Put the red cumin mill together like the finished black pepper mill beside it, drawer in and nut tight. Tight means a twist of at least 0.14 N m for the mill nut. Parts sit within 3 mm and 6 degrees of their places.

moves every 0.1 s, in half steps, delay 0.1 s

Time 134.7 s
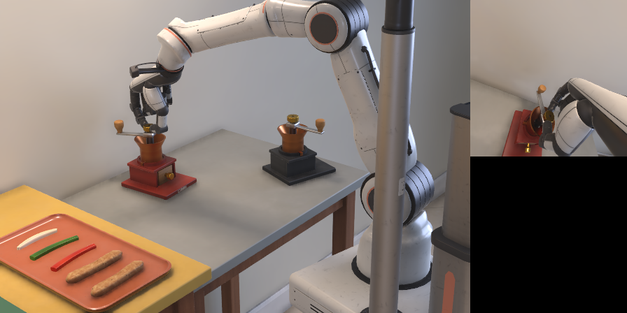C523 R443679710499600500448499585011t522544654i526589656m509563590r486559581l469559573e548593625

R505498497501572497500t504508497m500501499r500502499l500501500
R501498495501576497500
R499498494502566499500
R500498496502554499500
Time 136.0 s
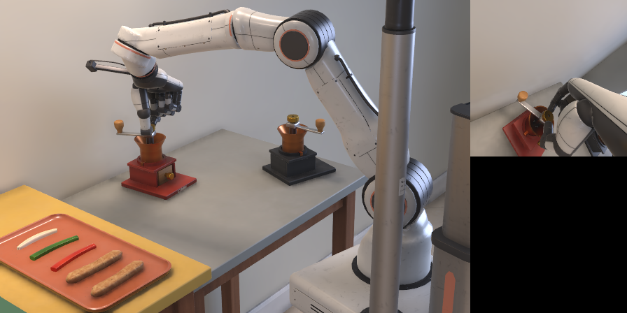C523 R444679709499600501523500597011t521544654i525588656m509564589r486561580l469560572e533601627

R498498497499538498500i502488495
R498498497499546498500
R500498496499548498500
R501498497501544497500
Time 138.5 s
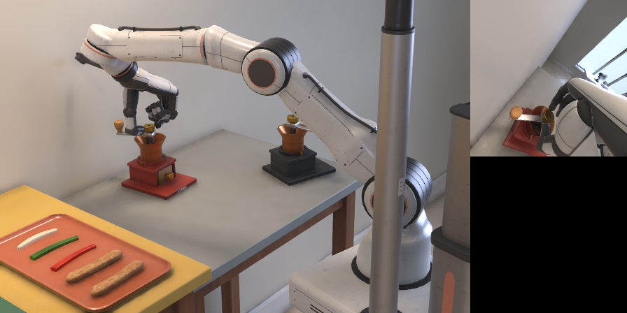C523 R444679709500600501568499573020t524537655i524595656m509562605r486558590l469556582e517616634

R503498501498494501500l501500502
R504498500498482501500r500499502
R505496501500468500500l500499501
R505496501500456500500
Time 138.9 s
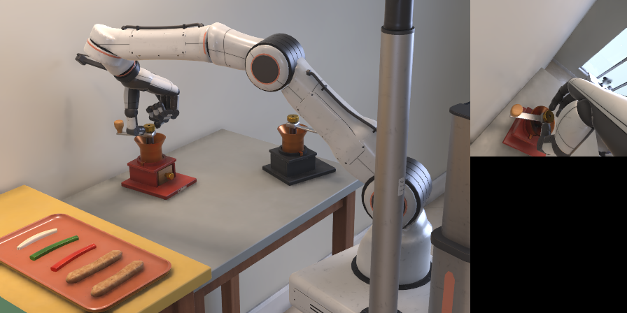C523 R444679709500600500561500579020t524537655i524595656m509562605r486558593l470556584e519614633

R504498500501454502500
R503498498501462502500
R502496499501476502500
hold
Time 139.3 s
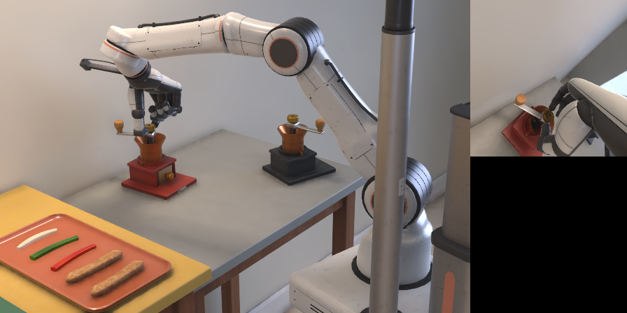C523 R444679709500600500535500594020t524537655i524595656m509562605r486557594l469555584e528605629

hold
hold
Rt500503500i500497500
Rt500505500i500495500
hold
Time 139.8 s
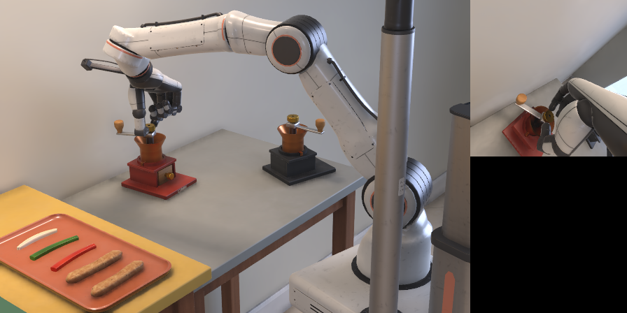C523 R444679709500600500533500595019t524538655i524595656m509562605r486557594l469555584e529604628

Rt500503500i500495500
Ri500495500
Rt500497500i500499500
Rt500505497i501494496m500500498r500500498l501501499
Rt501513494i502487493m500499495r500500496l501501496
Rt502518492i504482491r500500496
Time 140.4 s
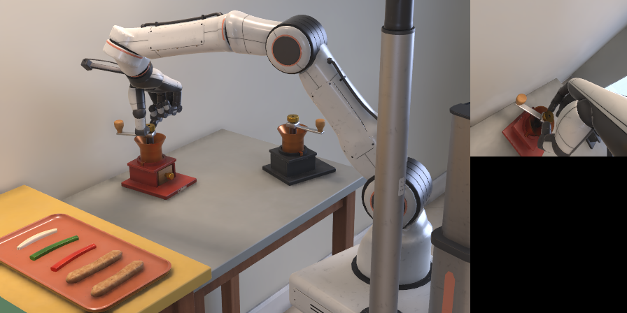C523 R444679709499600500533500594013t524541654i525589656m509562605r486557593l469555584e529604628

Ri503483492m500500495r500500496l501501496
Rt502518493i503482492m500500495r500500496l501501497
Rr500500496l501501497
Rm500500496r500501496l500501497
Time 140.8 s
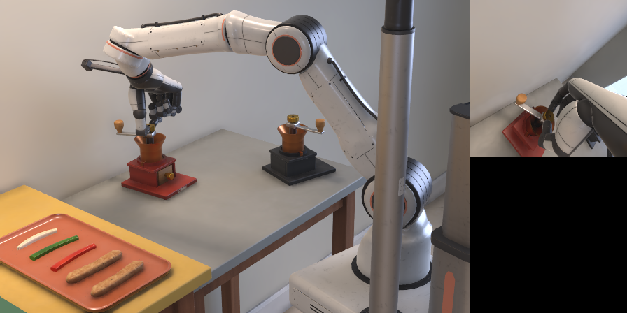C523 R444679709500600500533500594009t524544653i525588655m509561598r486557588l470557579e529604628

Rm500500496r500501496l500501497
R503498498500510500500
R503498498500522500500t503518493m500501497r499501496l500501497
R501498497500536500500
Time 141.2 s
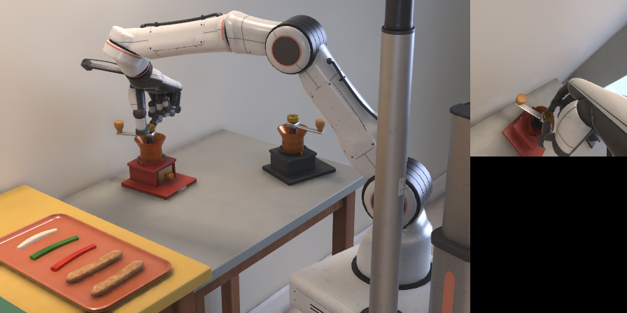C523 R444679709500600501535500594009t524544654i525588656m509561593r486558583l470558575e529604629

R502498496500544500500m500502498r499502498l500501498
R502498496500540500500
R502498499500530500500m500501498r500502499
R500498500499516498500
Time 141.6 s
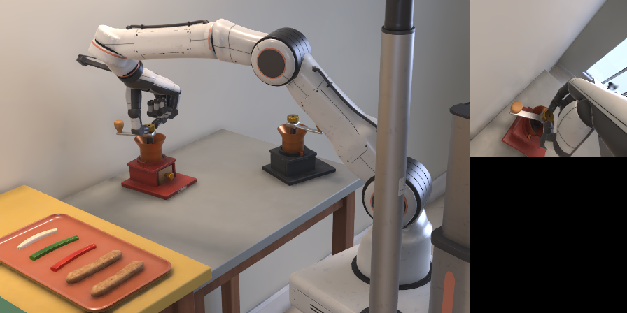C523 R444679709499600501557500582010t521544654i525587656m509563590r486559580l469559573e521612632

hold
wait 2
Rt504509497i501491497
Rt499500500i500499500
Rt500499500i500501500
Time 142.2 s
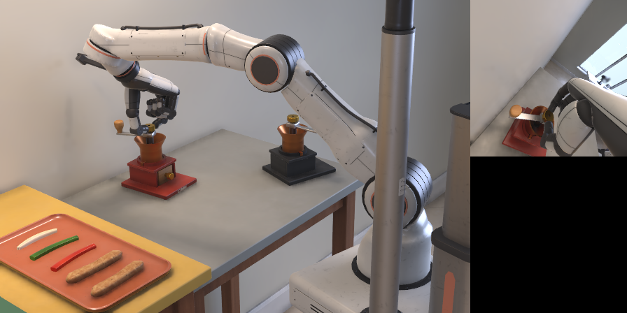C523 R444679709500600501565500576010t520544654i525588656m509564589r486561580l469559572e519614633

Rt501498500
Ri500501499
Rt501497500i500502500
Rt501494501i499505500m500499506r500499502l501497503
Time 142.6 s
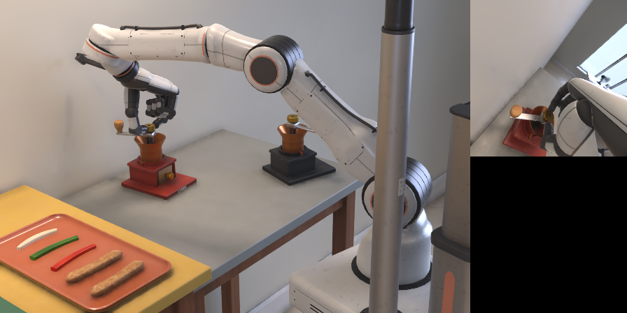C523 R444679709500600501565500576013t520542654i525590656m509564589r486561580l469559572e518615633

Rt503496500i499506500m500499508r500497509l501496505
Rt503498500i499504500m500501510l501498507
Ri500501500m500500509r500499504l500499505
Rt501500500m499499507r500500503
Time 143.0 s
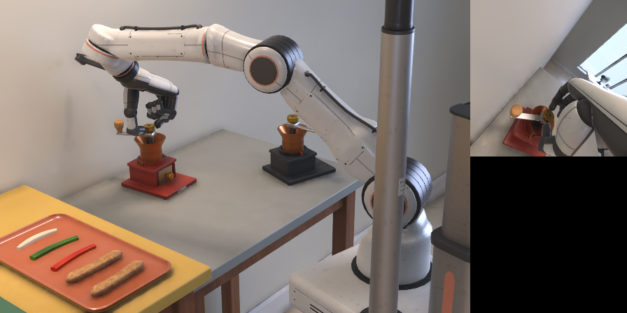C523 R444679709500600501565500576021t522537654i524596656m509563597r486558587l470556578e518615633

Rm499499505r500500503l500500502
Rl501500502
Rr500500503l501500502
Rr500500503l501500503
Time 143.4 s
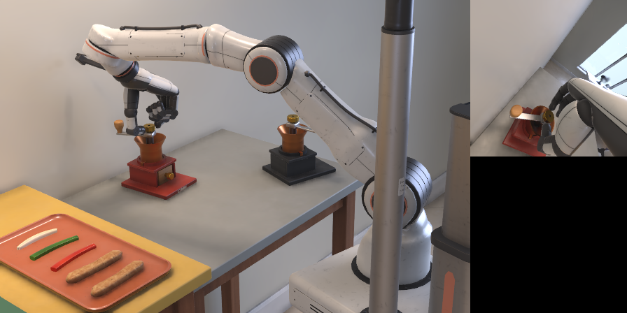C523 R444679709500600501565500576020t523537654i524596656m508562605r486558591l470556582e518615633

R503488501501500502500
R504470500
R510452494503500505500
R519438489509500511500
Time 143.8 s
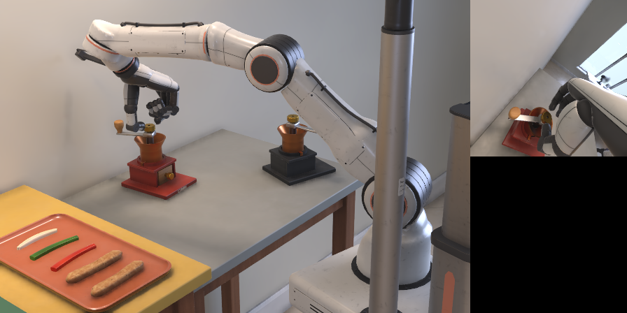C523 R444675709499600501565500576020t523537654i524596656m508562605r486558594l470556584e519614633

R531434478511500514500
R542438469512500516500
R545450466511500514500
R543462467509500511500
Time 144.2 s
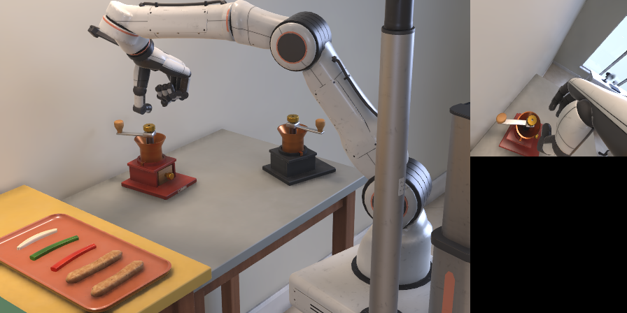C523 R450662704487599510565501576020t523537654i524596656m508562605r486558594l470556584e531601626

R532474476507502507500
R517488490502502503500
hold
hold
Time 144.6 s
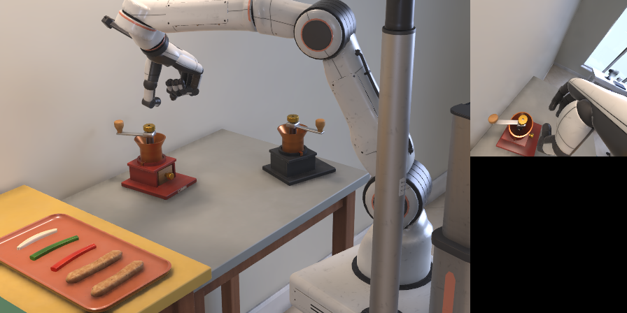C523 R455657700482597514565501576020t523537654i524596656m508562605r486558594l470556584e542594620

hold
hold
hold
hold
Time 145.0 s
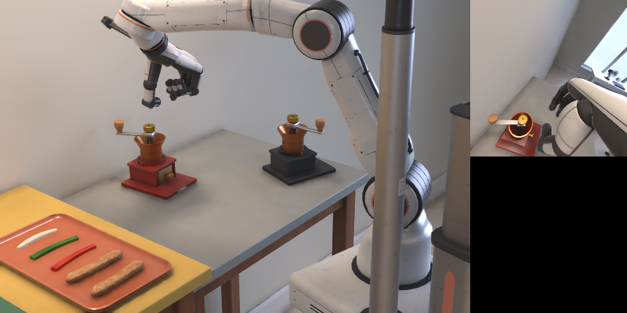C523 R455658700483598514566501576020t523537654i524596656m508562605r486558594l470556584e542594620

hold
hold
hold
hold
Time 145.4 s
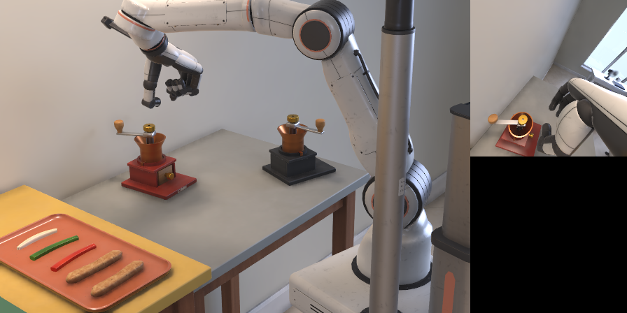C523 R455658700483598513566501575020t523537654i524596656m508562605r486558594l470556584e542594620

done
